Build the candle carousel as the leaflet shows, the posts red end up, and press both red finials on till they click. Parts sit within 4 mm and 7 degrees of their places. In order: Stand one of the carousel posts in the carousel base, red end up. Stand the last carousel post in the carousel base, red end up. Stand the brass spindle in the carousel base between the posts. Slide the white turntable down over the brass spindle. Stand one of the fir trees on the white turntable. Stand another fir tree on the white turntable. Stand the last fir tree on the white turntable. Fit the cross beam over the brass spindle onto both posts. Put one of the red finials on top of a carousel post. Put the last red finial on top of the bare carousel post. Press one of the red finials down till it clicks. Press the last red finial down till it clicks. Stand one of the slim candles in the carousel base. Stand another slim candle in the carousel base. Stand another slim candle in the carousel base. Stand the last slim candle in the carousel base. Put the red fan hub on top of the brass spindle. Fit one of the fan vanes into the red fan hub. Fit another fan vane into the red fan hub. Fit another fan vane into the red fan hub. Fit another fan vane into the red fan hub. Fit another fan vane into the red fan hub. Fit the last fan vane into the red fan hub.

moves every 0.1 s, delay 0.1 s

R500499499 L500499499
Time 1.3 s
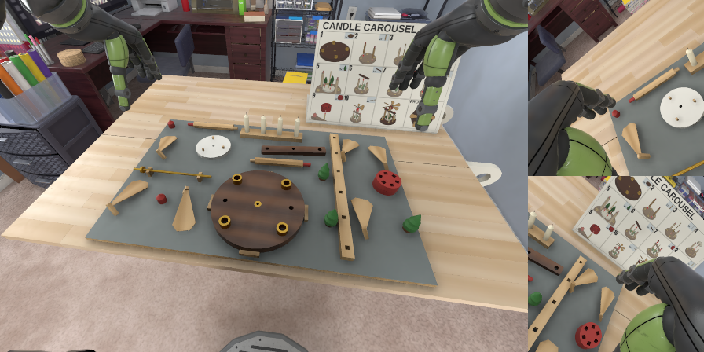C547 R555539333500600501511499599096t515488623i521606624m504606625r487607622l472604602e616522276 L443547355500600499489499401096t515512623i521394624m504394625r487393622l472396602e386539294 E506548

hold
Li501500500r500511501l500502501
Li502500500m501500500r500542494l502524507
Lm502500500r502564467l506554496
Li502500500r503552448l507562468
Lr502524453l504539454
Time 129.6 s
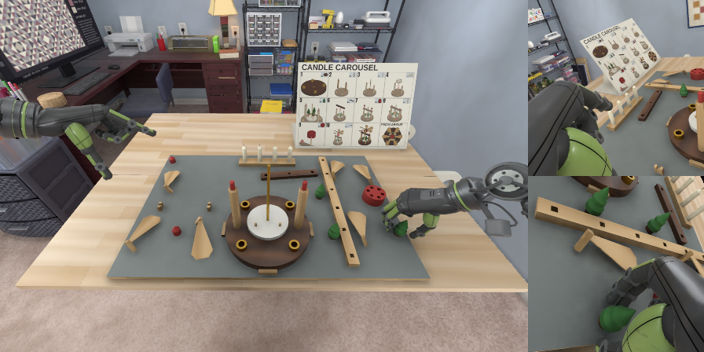C541 R584611334500600500414500550035t515522624i524571625m507572626r490540566l478539559e632560255 L434562344556583497441538429072t515513623i515396624m507456574r490460566l478460559e370553260 E500542

Rt500505500i500495500m500494500
Rt500504500i500495500m500494500
Rt500499500i500495500m500499499
Rt500504499i500499500m500498499
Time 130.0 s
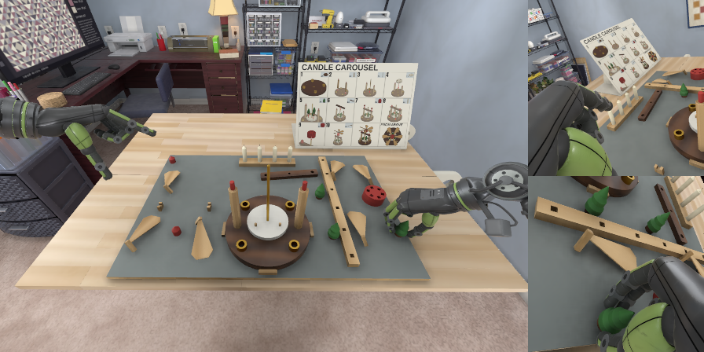C541 R584611335500600500414500550023t515527625i524565626m507565626r490540566l478539559e632560255 L434562344556583497441538429072t515513623i515396624m507456574r490460566l478460559e370553260 E500542

Rt501510498i499498499m500496498r500500498l501500498
Rt501513497i499498499r500500497
Rt501509498l501500497
Rt501509498i500495499m499494499r500500497
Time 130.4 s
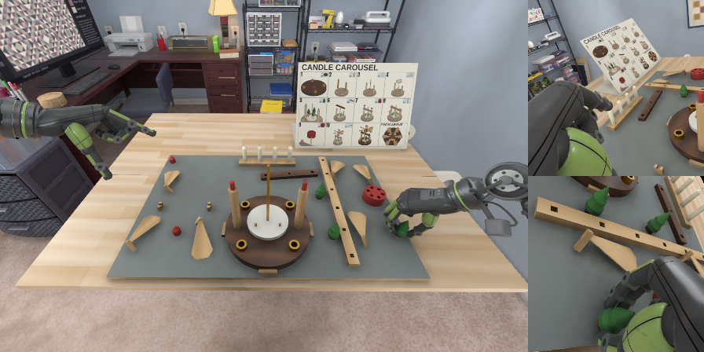C541 R584611335500600500414500550022t515528625i524565626m507565626r490540564l479539558e632560255 L434562344556583497441538429072t515513623i515396624m507456574r490460566l478460559e370553260 E500542

Rt501509498m499494498r500500497l500500498
Rl500500498
Rt500510498r500500497l500500498
Rl500501498
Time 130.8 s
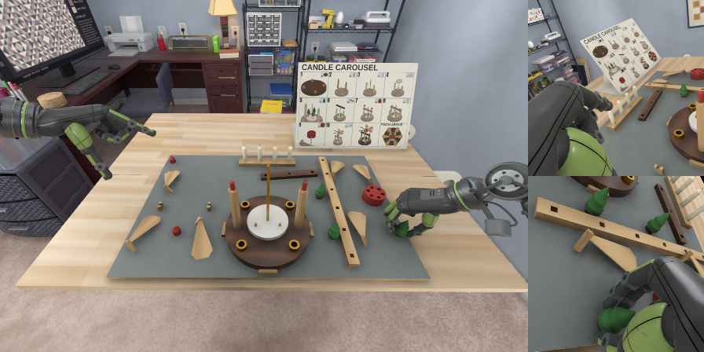C541 R584611335500600500414500550021t515528625i524564626m506565626r490540561l479540555e632560255 L434562344556583497441538429072t515513623i515396624m507456574r490460566l478460559e370553260 E500542

Rt500511497r500501497l500501498
Rl500501498
R500493499m500494498r500501498l500501498
R500483500i499495498
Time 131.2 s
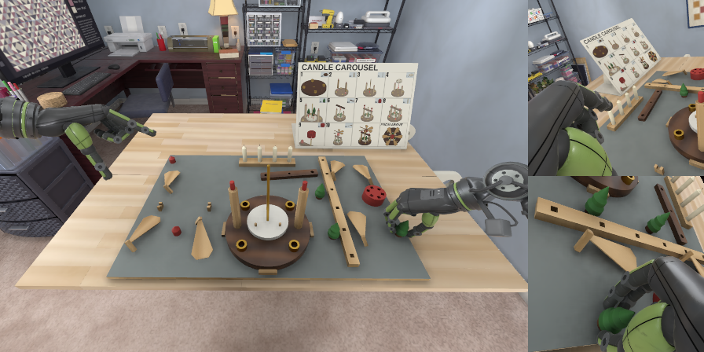C541 R584611335500600500414500550021t515528625i524564626m506565626r490541558l479541553e632560255 L434562344556583497441538429072t515513623i515396624m507456574r490460566l478460559e370553260 E500542

R493479504500498500500t501511497r499501499l500501499
R482482512500496500500t501512497
R471487521500494500500r499501499
R462491528500492500500r500501499
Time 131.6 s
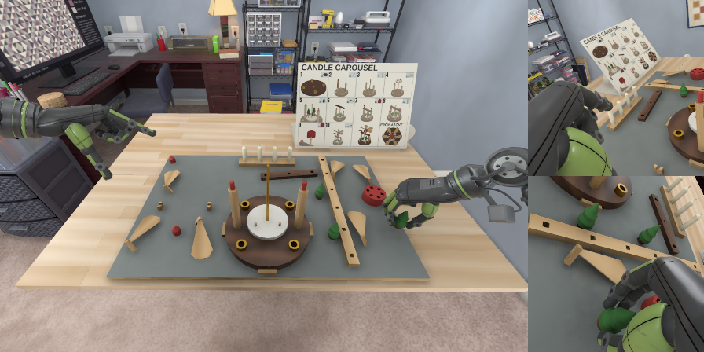C541 R580604337500600500412500548021t515528624i524564625m506565626r490542557l478542551e631561259 L434562344556583497441538429072t515513623i515396624m507456574r490460566l478460559e370553260 E500542

R457493530501491500500r500502499
R455493527501491500500m500493498
R453492521501491500500
R450492515501491500500
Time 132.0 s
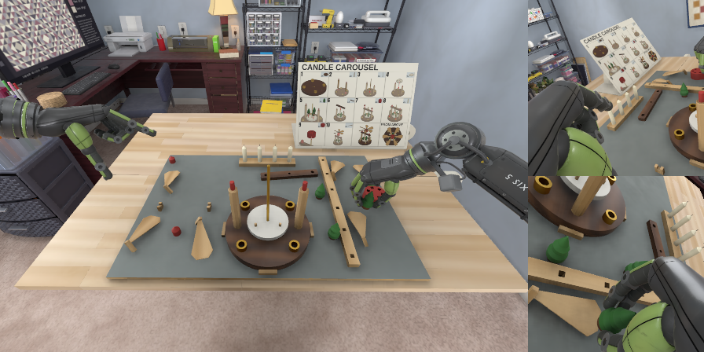C541 R562601349500600500407500536021t515528624i524564625m506565626r490543556l478542551e620566278 L434562344556583497441538429072t515513623i515396624m507456574r490460566l478460559e370553260 E500542

R449492510500491500500
R448491507500491500500
R448492503501491500500
R448492499501491501500
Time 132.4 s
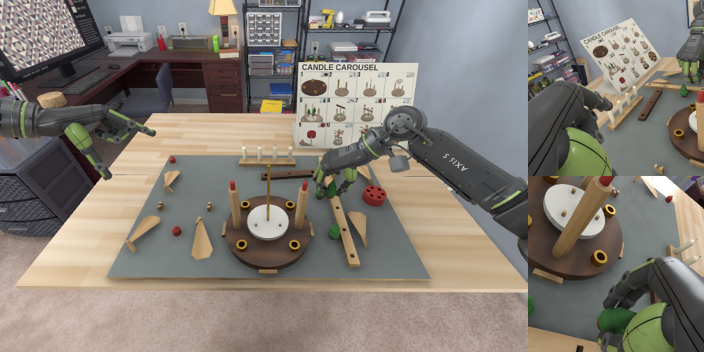C541 R539598355501600500402501522021t515528624i524564625m506565626r490543556l478542551e607567294 L434562343556583497441538429072t515513623i515396624m507456574r490460566l478460559e371553260 E500542

R450492492501491501500
R452492484500491500500
R455492479500492500500
R458493479501492501500e479496512
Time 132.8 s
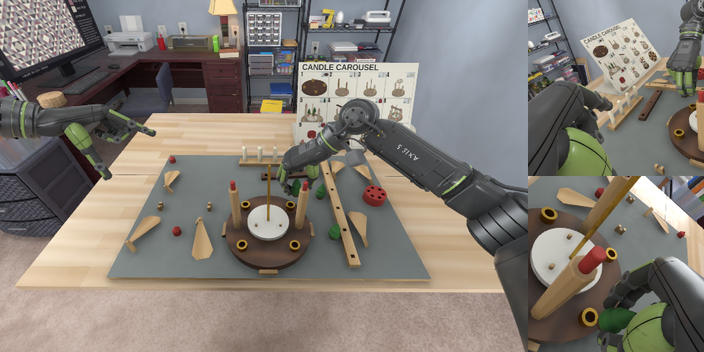C541 R517595352501600500400501508021t515528624i524564625m506565626r490543556l478542551e594567303 L434562343556583497441538429072t515513623i515396624m507456574r490460566l478460559e371553260 E500542

R468498483501494501500
R482504489500496501500
R493507494
hold
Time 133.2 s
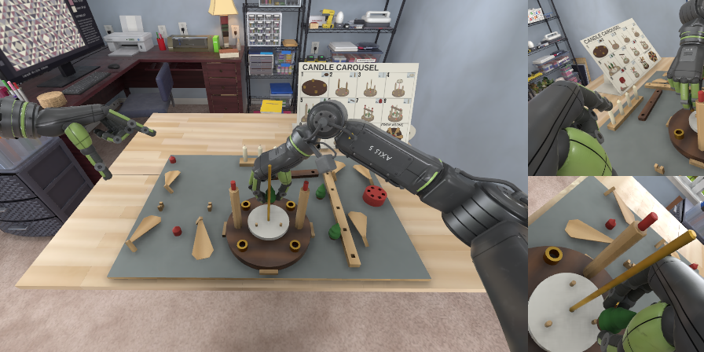C541 R503594345500600501400500499021t515528624i524564625m506565626r490543556l478542551e587566307 L434562343556583497441538429072t515513623i515396624m507456574r490460566l478460559e371553260 E500542

R501500499
hold
hold
hold
hold
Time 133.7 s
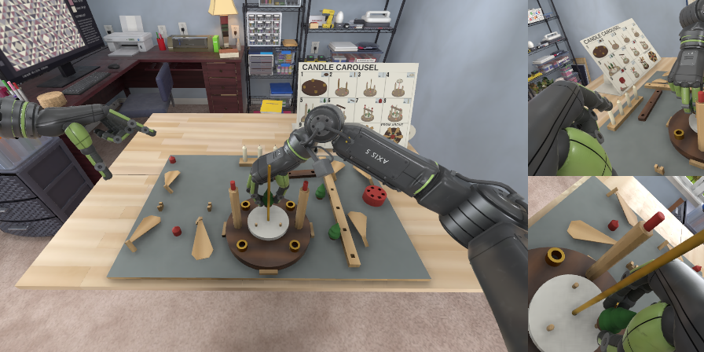C541 R502595344500600501400500498021t515528624i524564625m506565626r490543556l478542551e587567307 L434562343556583497441538429072t515513623i515396624m507456574r490460566l478460559e371553260 E500542

R502499500
hold
hold
hold
R501502498502500500500
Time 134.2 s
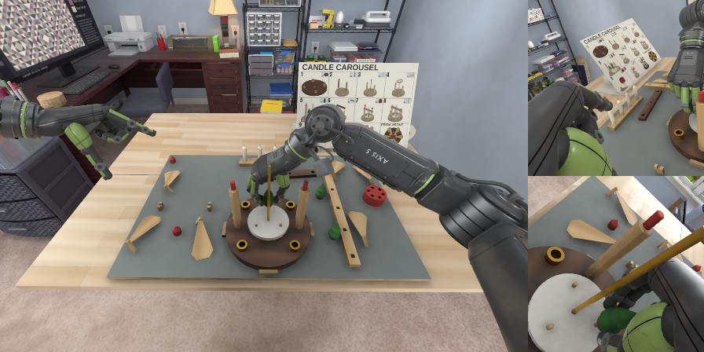C541 R502595344500600501400500499021t515528624i524564625m506565626r490543556l478542551e587567307 L434562343556583497441538429072t515513623i515396624m507456574r490460566l478460559e371553260 E500542

R501504497504500500500
R501504497503500500500
R501504498502500500500
R501503499
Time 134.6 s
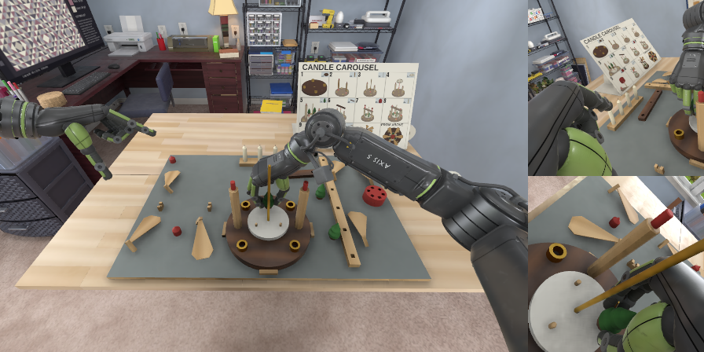C541 R502597344500600505400500499021t515528624i524564625m506565626r490543556l478542551e588568306 L434562343556583497441538429072t515513623i515396624m507456574r490460566l478460559e371553260 E500542

R501503499
R501504499
R502505499
R502503499
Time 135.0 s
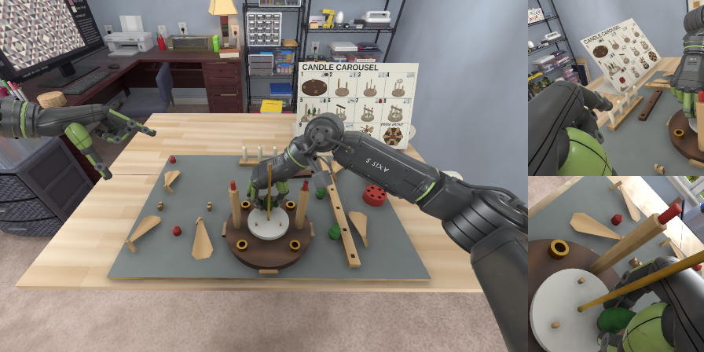C541 R502599344500600505400500499021t515528624i524564625m506565626r490543556l478542551e588569306 L434562343556583497441538429072t515513623i515396624m507456574r490460566l478460559e371553260 E500542

hold
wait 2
Rt500509498i499496499m500495498
Rt500503499i500499499m500498499
Rt500499500i500501500m500501500
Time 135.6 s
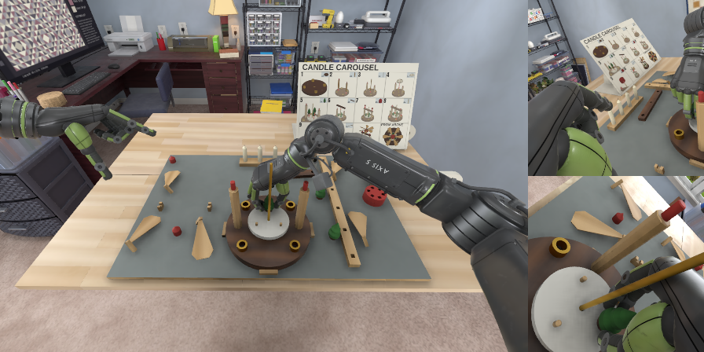C541 R502600344500600505400500499021t515528624i524564625m506565626r490543556l478542551e588569305 L434562343556583497441538429072t515513623i515396624m507456574r490460566l478460559e371553260 E500542

Rt500497500i500503500m500503500
Rt500495500i500505500m500505500
Rt500493499i500508500m500509499r500498503l501498502
Rt500495500i500505501m500506500r500499503l500499503
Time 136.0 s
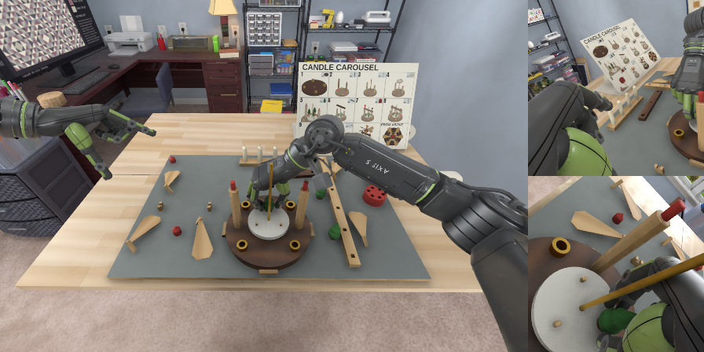C541 R502600344500600505400500499027t515525625i524567625m506568626r490543556l478542551e588569305 L434562343556583497441538429072t515513623i515396624m507456574r490460566l478460559e371553260 E500542

Rt500498500m500503500r500498506l501498506
Rr500499503
Rr500497504l500500503
Rm500499499r500498503l500500502
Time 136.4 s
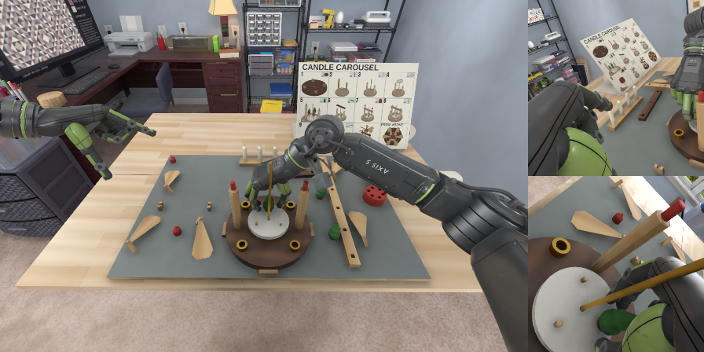C541 R502600344500600505400500499037t515521624i524572626m506573626r490541561l479540556e588569305 L434562343556583497441538429072t515513623i515396624m507456574r490460566l478460559e371553260 E500542

Rr500499503l500500502
Rl501499502
R501497500r500501501 L503499497501500501500t500495501i500505501
R501489505r500501501 L515499489503500504500
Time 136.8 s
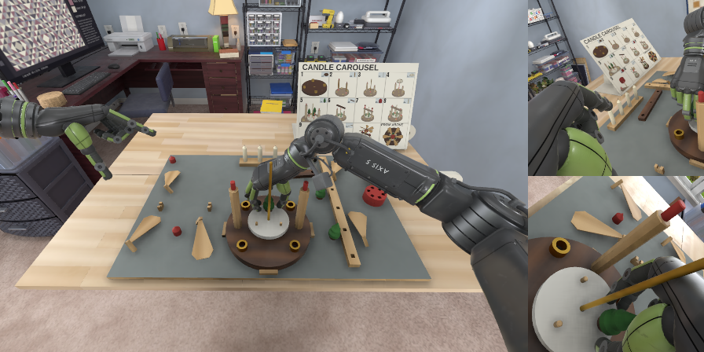C541 R502600344500600505400500499036t515521624i524572626m506572625r490539565l479539559e588569305 L434562343556583497441538429072t515513623i515396624m507456574r490460566l478460559e371553260 E500542

R501479511r500501501 L529498480506501507500t500490501i500509500
R504474513499501501500 L540497472508503509500t500486500i500507499
R509474512498503502500 L546498468510503510500t500487501
R523478508497507505500 L549498468511503511500t500487500i500509499
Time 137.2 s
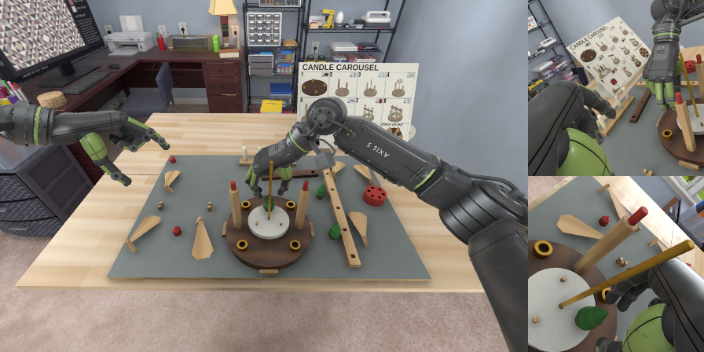C541 R503591349499600504400499500036t515521624i524572626m506572625r490540566l479539559e586565307 L447562334546589504435537434052t515499624i515409626m507456574r490460566l478460559e370552257 E500542

R536484503495511508500 L550498469510503511500t500487500i500512500
R542486500494513509500 L553498472510503511500t500489500i500513500
R543486499494513510500 L555499477510503511500t500489500i500512500e515489537
R543485499494513510500 L556499482510503511500t500491500i500510500e524483549
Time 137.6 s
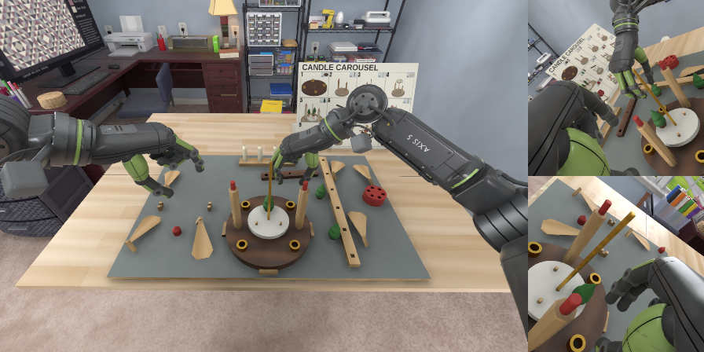C541 R518584351487599498402488517036t515521624i524572626m506572625r490540566l479539559e596565302 L468563323531594517425535443031t515485624i515422625m507456574r490460566l478460559e372550263 E500542

R543484498494513509500 L556499486510503511500t500493500i500505500
R543483496494513509500 L556499487510503511500t500498500i500504500
R544482495494514510500 L556499487510503510500t500501500i500501500
R545481494495514510500 L556504488510504511500t500496499i500506499m500500499r500500499l501500500
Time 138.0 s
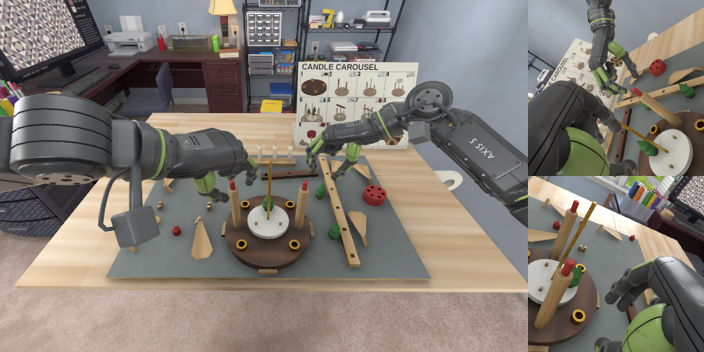C541 R536577350472596493410476538036t515521624i524572626m506572625r490540566l479539559e610565291 L492562317515594530417529452020t515478625i515429625m507456574r490460566l478460559e386542287 E500542

R545480492495513509500 L555510491511504511500t500499500i499500500m500500501r499500500l501500501
R544479491495513509500 L551520496511504511500t500495499i500504499m499500500r500500499l501500500e567486533
R543478491495514510500 L545529500511504511500t500501500i500498500m500500501r500500501e563496525
R540478490496513509500 L540536503510503511500r501500500e560504519
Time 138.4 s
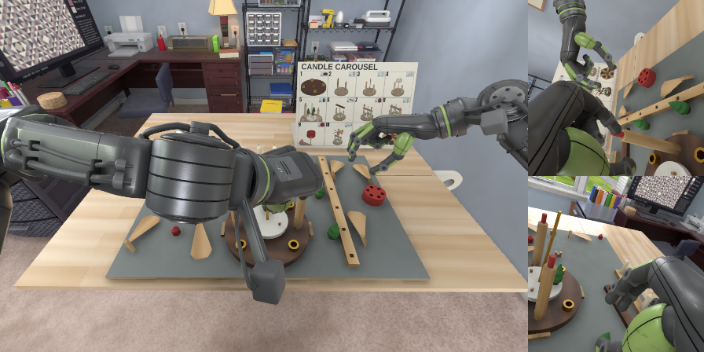C541 R555568347456590493425467557036t515521624i524572626m506572625r490540566l479539559e621563277 L514569316501590545410521461016t515475624i515432625m506456574r490460566l479460559e414534307 E500542

R535480490497512507500 L537540505510503511500t500502501i500498501r500500501
R526483492497509506500 L537541507510504511500r499500500
R518488494498506504500 L536540507510504511500r499500500l500500501
R509494497499503502500 L534539507509504510500e549525502
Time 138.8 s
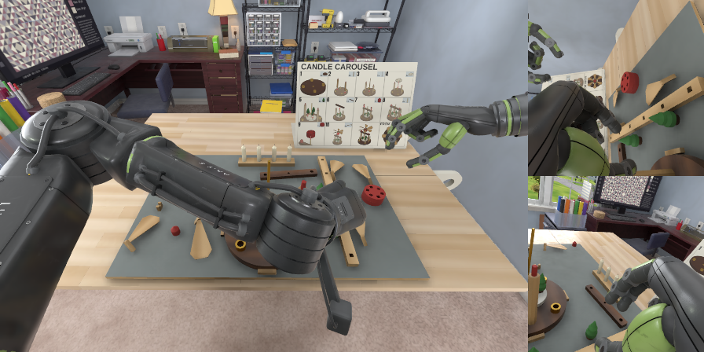C541 R569560344445584497439463570036t515521624i524572626m506572625r490540566l479539559e628560264 L531586319489581558406510468019t515477625i515430626m507456574r490460566l479461559e440537314 E500542

L531536506508504509500e540537500
R498499499e499502502 L523528504507503507500e530539498
L515519503505502505500e519530497
L507509501e509515498
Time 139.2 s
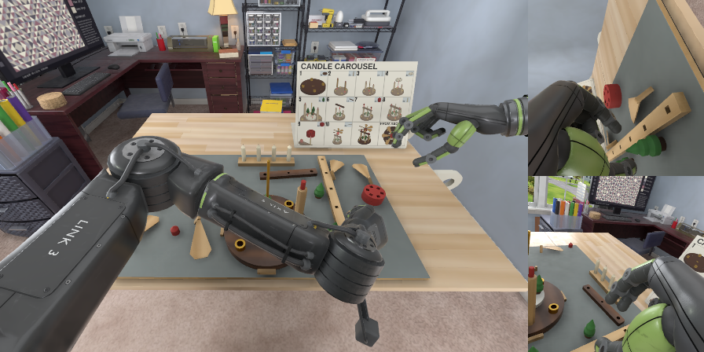C541 R570559344444583497441463571036t515521624i524572626m506572625r490540566l479539559e629559262 L543600322482572567404501474019t515477625i515430626m507456574r490460566l479460560e458550314 E500542

Le503507499
hold
L498499500500500500500
L499500500
